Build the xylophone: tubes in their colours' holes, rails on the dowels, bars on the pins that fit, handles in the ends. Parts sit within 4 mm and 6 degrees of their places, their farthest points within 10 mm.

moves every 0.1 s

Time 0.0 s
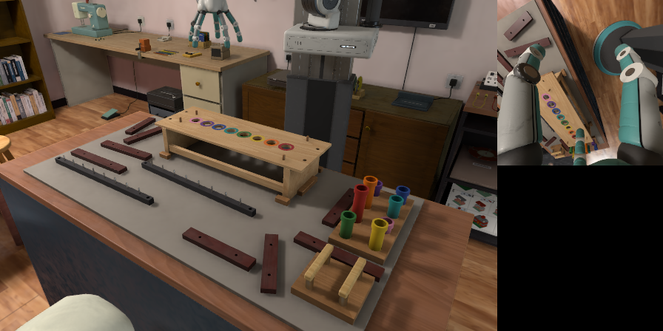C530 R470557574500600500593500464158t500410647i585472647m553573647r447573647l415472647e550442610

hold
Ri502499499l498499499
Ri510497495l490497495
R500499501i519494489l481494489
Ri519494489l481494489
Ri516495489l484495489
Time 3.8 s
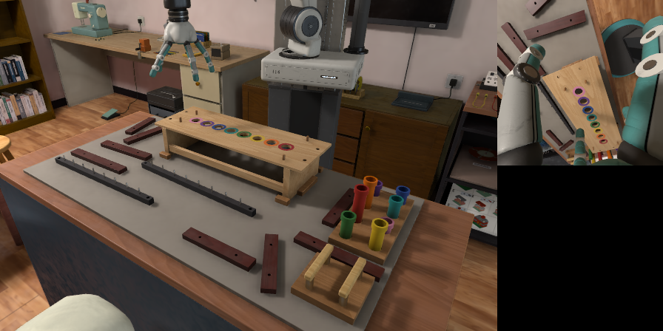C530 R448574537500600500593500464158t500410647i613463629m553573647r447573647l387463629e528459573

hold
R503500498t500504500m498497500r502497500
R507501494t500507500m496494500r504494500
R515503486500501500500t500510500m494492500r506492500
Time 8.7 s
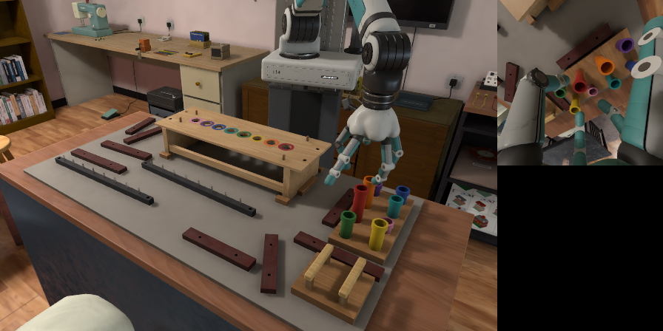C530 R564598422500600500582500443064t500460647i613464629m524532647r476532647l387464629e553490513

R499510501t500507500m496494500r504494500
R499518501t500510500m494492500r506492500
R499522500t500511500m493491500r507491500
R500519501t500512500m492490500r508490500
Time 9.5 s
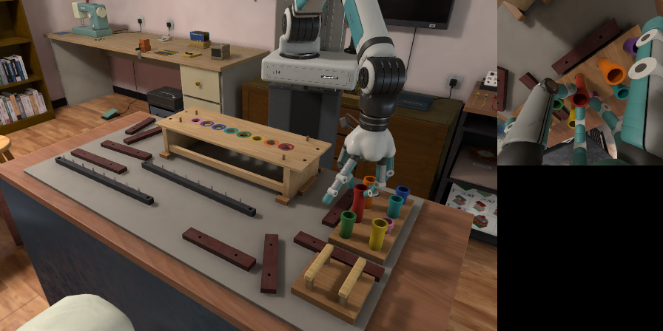C530 R564610422500600500582500443030t500478647i612464630m514519646r487519647l388464630e554495509

R499499501t500518491i497501503m490487493r510487493l503501503
Rt500527483i496501503m485479486r515479486l504501503
Rt500528482i495502504m485479485r515478485l505502504
R499498501t500526483i494502505r514479486l506502505
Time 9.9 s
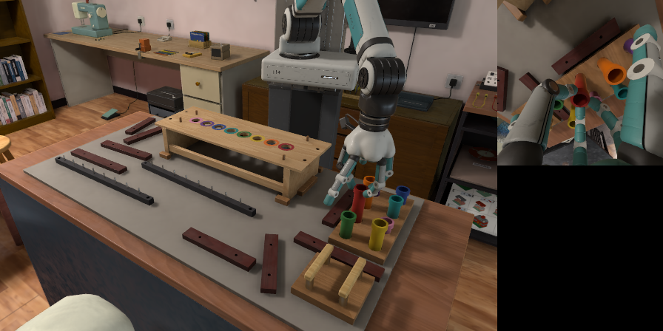C530 R564610422500600500582500443025t500480646i606466635m512517646r488517646l394466635e554495509

R499492501i494502505m486481486r513480486l506502505
R499484502t500525484i494502504m487481487r513481487l506502504
R498474504t500524485i497501502l503501502
R495466508i498501501l502501501
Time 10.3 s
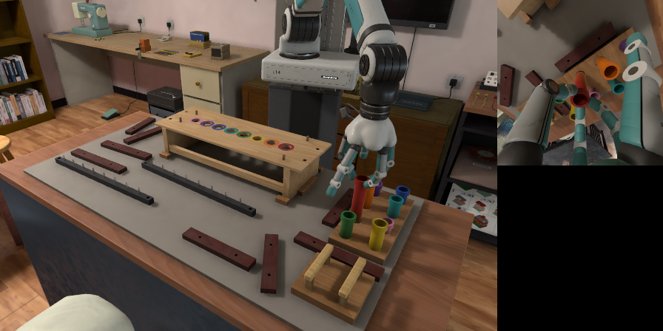C530 R563602422500600500582500443026t500480646i600468640m512517646r488517646l400468640e553491512

R487462519i496501502m488482488l504501502
R478464531r512482487
R473468538i495502503l505502503
R471471540501500500500i495502503l505502503
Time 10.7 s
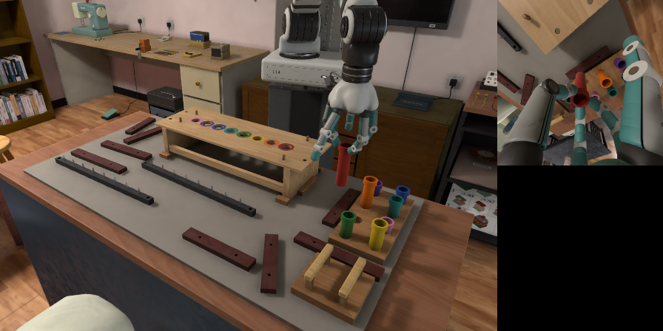C530 R554587436500600499582500443026t500480646i595469642m512517646r488517646l405469642e549478524

R470474541
R470477542
R469481543
R468485544
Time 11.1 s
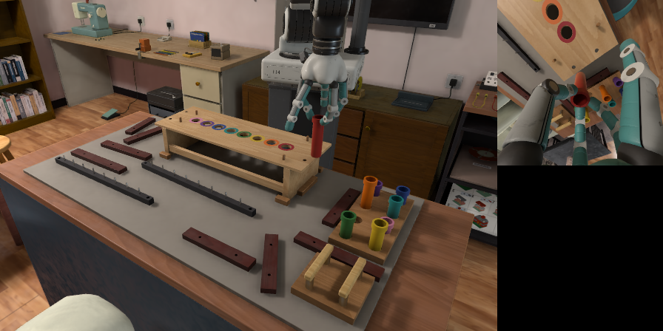C530 R540578454500600500582500443026t500480646i592470644m512517646r488517646l408470644e544467541

R467489545
R467494544
R472502537
R480510528
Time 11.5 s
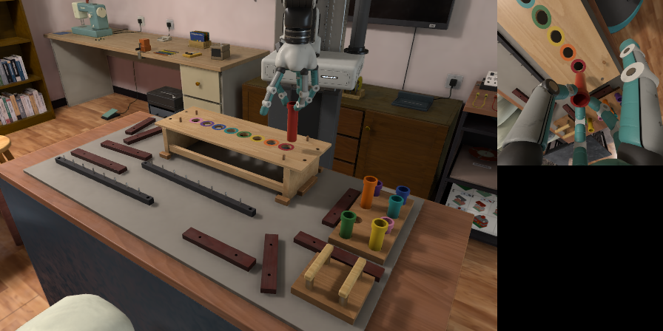C530 R528577471500600500582500443026t500480646i592470644m512517646r488517646l408470644e541461555

R489513516
R495512506
R498508502
hold
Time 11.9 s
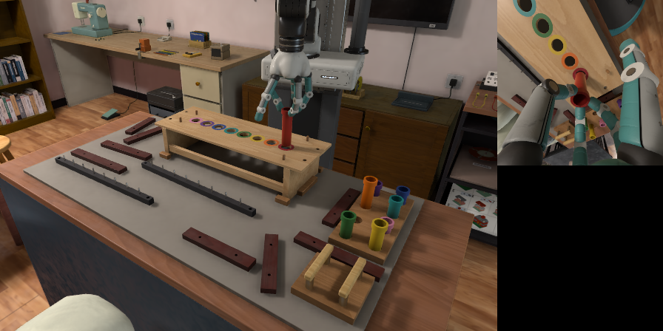C530 R526582473500600500582500443026t500480646i592470644m512517646r488517646l408470644e541461555

R500499501
R500498501
hold
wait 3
R499503502i499500500m488481488r511481488l501500500
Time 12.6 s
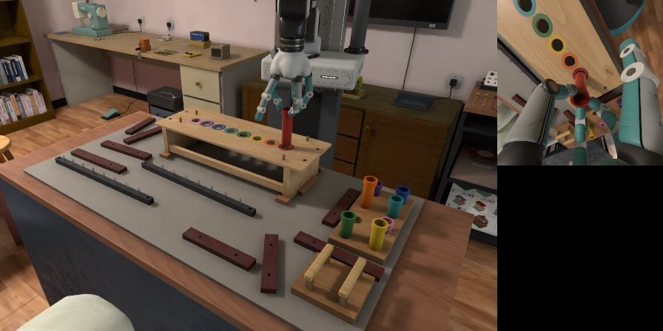C530 R526582473500600500582500443026t500480646i592470644m512517646r488517646l408470644e541461555

R499506502
R499507501
R499506501i498501501l502501501
hold
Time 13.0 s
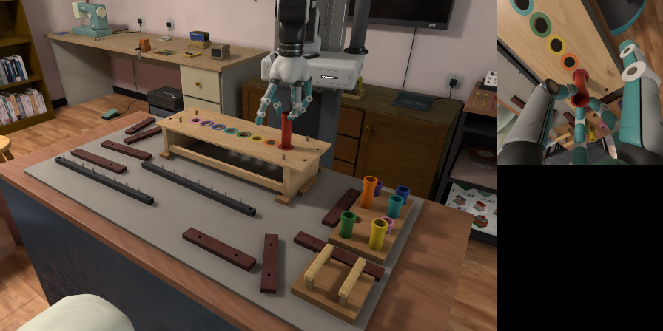C530 R526585473500600500582500443026t500480646i591470644m512517646r488517646l409470644e540462553

hold
hold
hold
hold
R500504501t500523486m489482488r511482488
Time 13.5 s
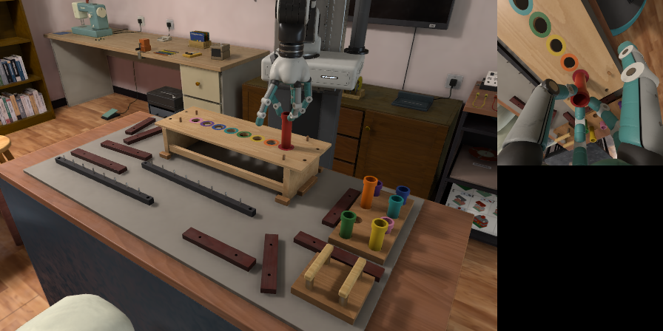C530 R526585473500600500582500443026t500480646i589471645m512517646r488517646l411471645e540462553

R500510501
R500518501
R500524502
R500527502
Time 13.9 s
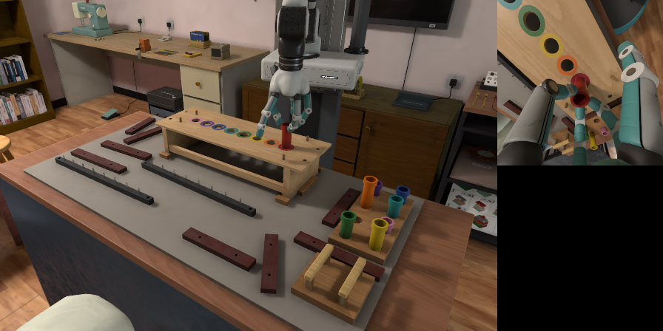C530 R526594473500600500582500443026t500480646i589471645m512517646r488517646l411471645e539463549

R500526501
R499525501
R499522501
R500515502
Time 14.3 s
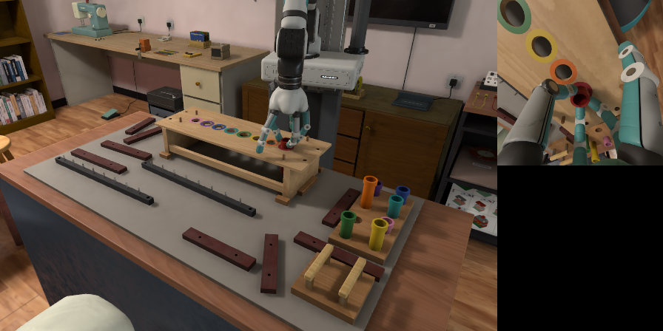C530 R526605473500600501582501443026t500480646i589471645m512517646r488517646l411471645e538467541

R500507502
hold
R499500501
hold
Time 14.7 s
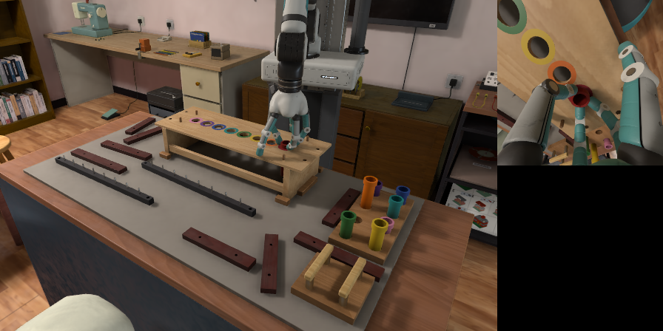C530 R526607473500600500582500443026t500480646i589471645m512517646r488517646l411471645e538468540

hold
hold
R500498501t500518490m491486492r509486492
R500497501t500506497m497495498r503495498
Rt500499500m500501500r500501500
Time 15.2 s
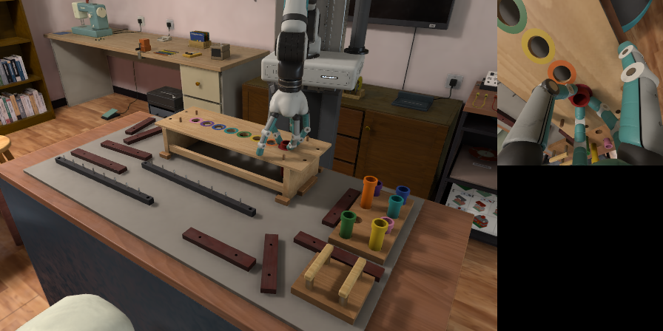C530 R526606473500600500582500443027t500479646i589471645m513517647r487517647l411471645e538468540

hold
Rm500501499r500501499
Rt500500499m501500499r499500499
Rt500498499m502502499r498502499
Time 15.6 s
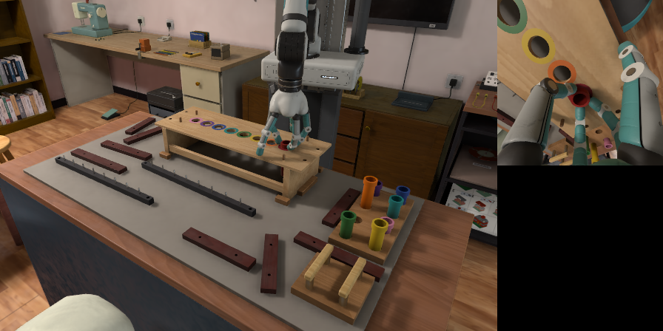C530 R526606473500600500582500443031t500477646i589471645m514519646r486519646l411471645e538468540

R499498501m501501500r499501500
R499493501t500495500i506498497m503504500r497504500l494498497
R501487501t500492501i513496492m504506501r496506501l487496492
R505481498t500489501i513496492m506509501r494509501l487496492
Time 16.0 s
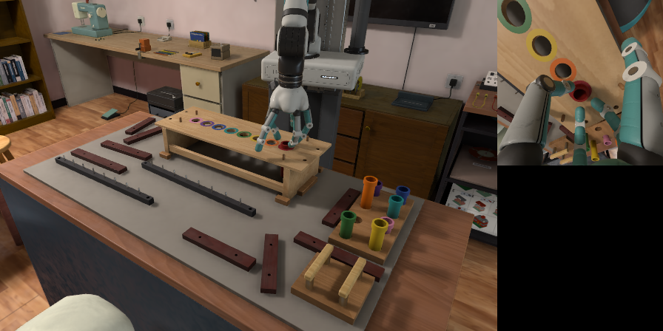C530 R526602473500600500582500443042t500471646i596469641m517523646r483523646l404469641e538467542

R511480492t500488500i513496491m507510500r493510500l487496491
R522487482t500491500i511496492m506508500r494508500l489496492
R533495474i509497493l491497493
R539499470i507497494l493497494
